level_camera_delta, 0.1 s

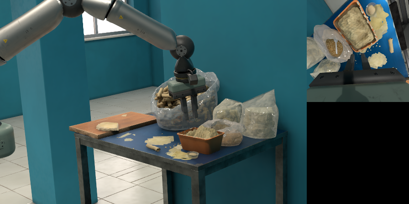R 98 387 1592, 9 99 14, -95 13 -29, 20. Camera 486, -1 21 98, 100 6 0

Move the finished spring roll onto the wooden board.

R450519488491484504500
